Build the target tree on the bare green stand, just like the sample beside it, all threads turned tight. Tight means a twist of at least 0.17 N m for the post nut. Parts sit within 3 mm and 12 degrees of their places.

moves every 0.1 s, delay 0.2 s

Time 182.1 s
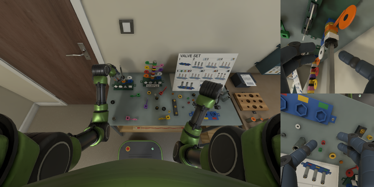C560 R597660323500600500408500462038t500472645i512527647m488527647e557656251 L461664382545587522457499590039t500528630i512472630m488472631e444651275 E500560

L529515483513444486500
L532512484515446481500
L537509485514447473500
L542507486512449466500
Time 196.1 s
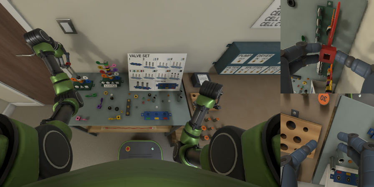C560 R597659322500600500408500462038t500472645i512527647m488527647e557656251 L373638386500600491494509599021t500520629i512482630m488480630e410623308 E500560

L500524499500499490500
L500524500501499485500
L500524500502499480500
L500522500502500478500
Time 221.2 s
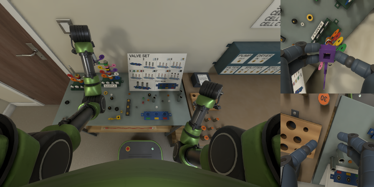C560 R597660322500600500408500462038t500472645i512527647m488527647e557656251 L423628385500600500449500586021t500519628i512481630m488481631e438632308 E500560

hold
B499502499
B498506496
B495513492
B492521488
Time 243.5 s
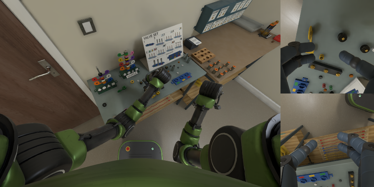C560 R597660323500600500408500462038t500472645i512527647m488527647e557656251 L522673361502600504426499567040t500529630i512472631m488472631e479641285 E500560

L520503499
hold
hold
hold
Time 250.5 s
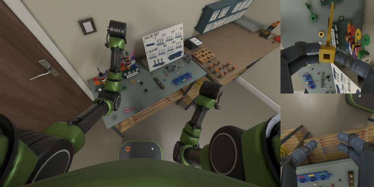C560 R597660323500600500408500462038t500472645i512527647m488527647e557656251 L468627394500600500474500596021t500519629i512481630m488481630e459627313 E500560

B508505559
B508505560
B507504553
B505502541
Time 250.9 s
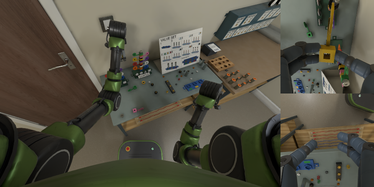C560 R597660322500600500408500462038t500472645i512527647m488527647e557656251 L468627394500600500474500596021t500519629i512481630m488481630e459627312 E500560

L501497497 B503501523
hold
hold
hold
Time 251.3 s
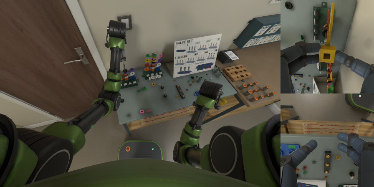C560 R597659322501600500408500462038t500472645i512527647m488527647e557656250 L469627394500600500474500596021t500519629i512481630m488481630e460627312 E500560

hold
hold
L499503499
L499507499
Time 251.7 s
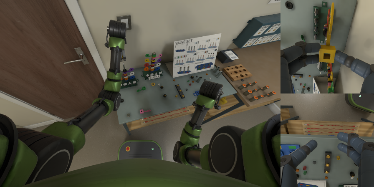C560 R597660322500600500408500462038t500472645i512527647m488527647e557656251 L468627394500600500474500596021t500519629i512481630m488481630e459627312 E500560

L499514498
L499519499
L499520499
L499517499
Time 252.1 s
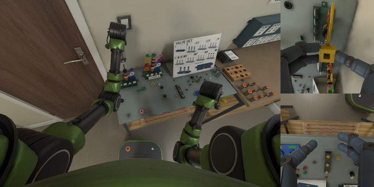C560 R597660322500600500408500462038t500472645i512527647m488527647e557656251 L468630394500600500474500596021t500519629i512481630m488481630e459628311 E500560

L500517499
L500519499
L500522499
L499523499501499499500
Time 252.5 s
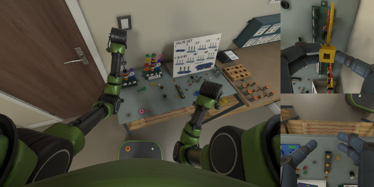C560 R597660322500600500408500462038t500472645i512527647m488527647e557656251 L468636394500600500474500596021t500519629i512481630m488481630e458630309 E500560

L499524498502498495500
L499524498503497490500
L499524499505498484500
L499524499506499480500
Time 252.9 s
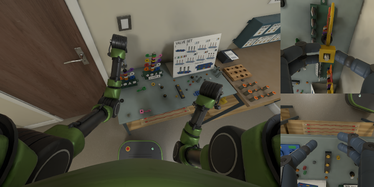C560 R597660323500600500408500462038t500472645i512527647m488527647e557656251 L468645394504600502472500596021t500519629i512481630m488481630e456635304 E500560

L499524499507499477500
L499523499507499477500
L499521499506498479500
L499518499505498482500
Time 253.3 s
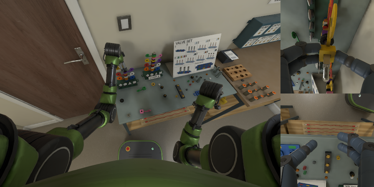C560 R597660323500600500408500462038t500472645i512527647m488527647e557656251 L469652394524597508471500596021t500519629i512482630m488481630e452639299 E500560

L499512499504498488500
L499507499502499493500
hold
hold
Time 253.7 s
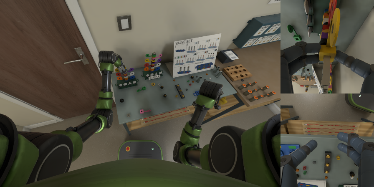C560 R597660323500600500408500462038t500472645i512527647m488527647e557656251 L469657395541590513469500595021t500519629i512482629m488481631e448643293 E500560

hold
L499501499t500494497i500505498m500506497
Lt500498499i500502499m500502499
L498500499t500501500i500499500m500499500
L498498498t500502500i500498500m500498500
L495492497t500503500i500497500m500497500
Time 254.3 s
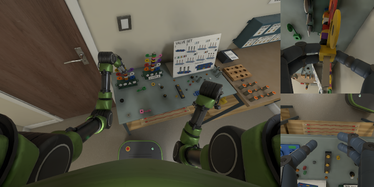C560 R597660323500600500408500462038t500472645i512527647m488527647e557656251 L469657395542590514469500595022t500520629i512481629m488480631e447644292 E500560

L493485495500499502500t500504500i500496500m500496500
L490478490498499507500t500509500i500491501m500492500
L489475485496499513500
L491478480494500518500
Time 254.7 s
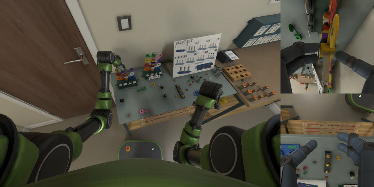C560 R597660323500600500408500462038t500472645i512527647m488527647e557656251 L468654393541590514468500595029t500523629i512478630m488477631e447644292 E500560

L493483477493501521500
L496490471492501523500
L497495466492501523500
L498503455494502519500
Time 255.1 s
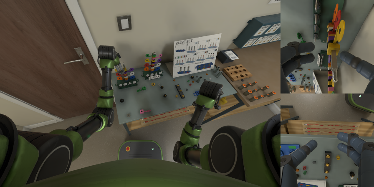C560 R597660323500600500408500462038t500472645i512527647m488527647e557656251 L465648387523597508469500595042t500530630i512471630m488471631e449642295 E500560

L498511445495502514500
L498521439497502509500
L498528437498502504500
L498536439499502502500
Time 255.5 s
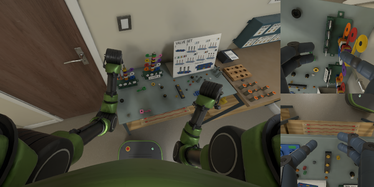C560 R597660323500600500408500462038t500472645i512527647m488527647e557656251 L463651370501600501471499596043t500531629i512471630m488470631e453647285 E500560

L497541443499502500500
L498546450499502500500
L498547458
L499541471500501500500
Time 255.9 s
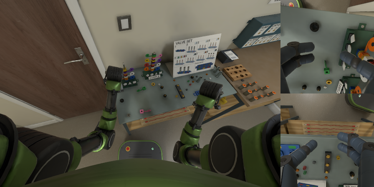C560 R597660323500600500408500462038t500472645i512527647m488527647e557656251 L463661354500600500473500596043t500531629i512471630m488470631e451653270 E500560

L499531482
L500519492
hold
hold
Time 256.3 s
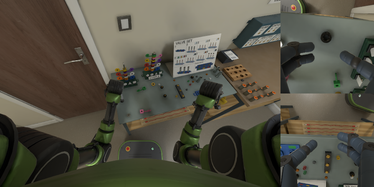C560 R597660323500600500408500462038t500472645i512527647m488527647e557656252 L463675345500600500474500596043t500531629i512471630m488470631e447656252 E500560

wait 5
L500499499
hold
hold
L500504499
L500510499
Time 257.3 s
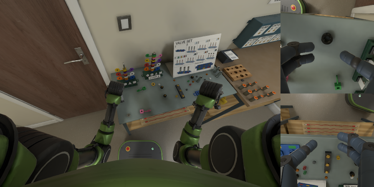C560 R597660323500600500408500462038t500472645i512527647m488527647e557656251 L463676344500600500474500596043t500531629i512471630m488470631e446656252 E500560

L500520499
L500529499
L499535499
L499536499
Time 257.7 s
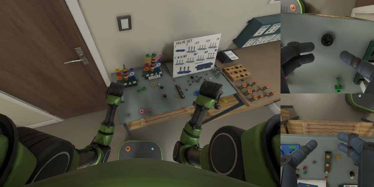C560 R597660323500600500408500462038t500472645i512527647m488527647e557656251 L463681344500600500474500596043t500531629i512471630m488470631e446656250 E500560

L499531499
L500522499
L500513499
hold
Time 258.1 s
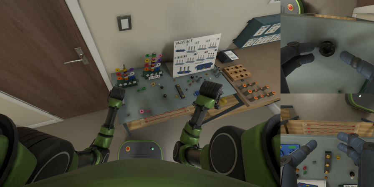C560 R597660323500600500408500462038t500472645i512527647m488527647e557656251 L463691344500600500474500596043t500531629i512471630m488470631e445656247 E500560

hold
hold
Lt500496500i500504500m500505500
Lt500495500i500505500
Lt500495500m500505500
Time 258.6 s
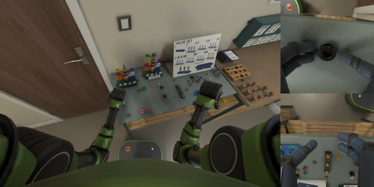C560 R597660323500600500408500462038t500472645i512527647m488527647e557656252 L463693344500600500474500596043t500530629i512471630m488470631e445656246 E500560

Lt500495500i500505500m500505500
Lt500495500i500505500m500505499
Lt500495500i500505500m500505499
Lt500495500i500505500m500505500
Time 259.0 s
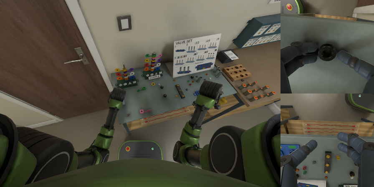C560 R597660323500600500408500462038t500472645i512527647m488527647e557656251 L463693344500600500474500596032t500525629i512476630m488476631e445656246 E500560

Lt500495500i500505500m500505500
Lt500499500i500501500m500501500
Lt500496497i500502498m500502498
Lt500493495i500505497m500505497
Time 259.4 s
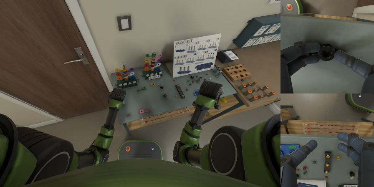C560 R597660323500600500408500462038t500472645i512527647m488527647e557656252 L463693344500600500474500596023t500521630i512480631m488480631e445656246 E500560

Lt500492495i500506497
L500498499m500507497
L500492499t500493497
L500483500
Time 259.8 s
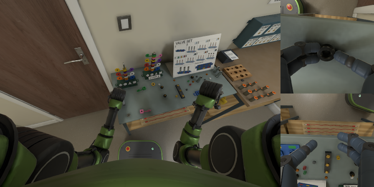C560 R597660323500600500408500462038t500472645i512527647m488527647e557656251 L463693344500600500474500596022t500520628i512480630m488480630e445656246 E500560

L500467501i500507497
L499451504
L499440508
L500434513
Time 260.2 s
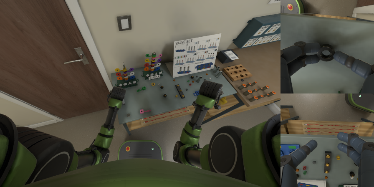C560 R597660323500600500408500462038t500472645i512527647m488527647e557656251 L463689345500600500474500596022t500519628i512480630m488480630e445656247 E500560

L500435522
L500438531499499500500
L500445542
L501453551
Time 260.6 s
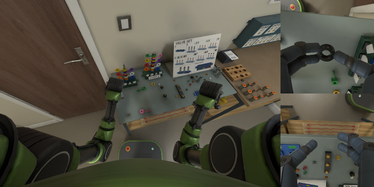C560 R597660323500600500408500462038t500472645i512527647m488527647e557656252 L463669349500600501474500596022t500519628i512480630m488480630e448655259 E500560

L503457556500499500500t500494498
L506458557
L508457557
L510457555501501500500
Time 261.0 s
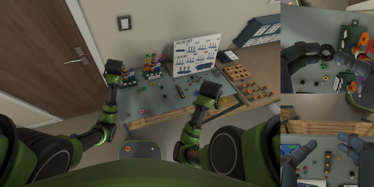C560 R597660323500600500408500462038t500472645i512527647m488527647e557656251 L463653364500600499473501596022t500519628i512480630m488480630e453649280 E500560

L512459554
L512464551
L510477540501501500500
L507491527
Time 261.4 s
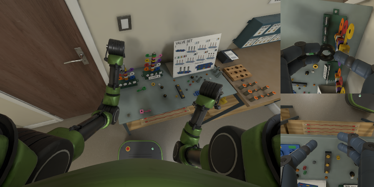C560 R597660323500600500408500462038t500472645i512527647m488527647e557656251 L466639382500600499473501596022t500520628i512480630m488480630e457638300 E500560

L504499514
hold
hold
hold
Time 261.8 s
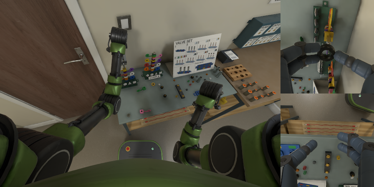C560 R597660322500600500408500462038t500472645i512527647m488527647e557656251 L469634393500600500474500596022t500520628i512480630m488480630e459630309 E500560

hold
L498503500
L497506500
L497512500
L498516500
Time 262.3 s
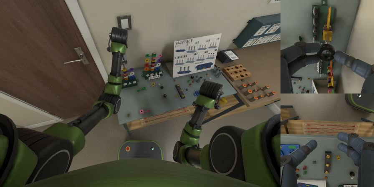C560 R597660322500600500408500462038t500472645i512527647m488527647e557656251 L469635394500600500474500596022t500520628i512480630m488480630e459630309 E500560

L499519499
L499521499
L499523499
L499525499
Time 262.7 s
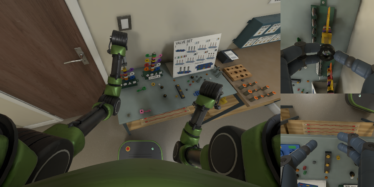C560 R597660322500600500408500462038t500472645i512527647m488527647e557656251 L469639394500600500474500596022t500520628i512480630m488480630e458632307 E500560

L500525499
L499525499
L500522499
L500516499500501499500
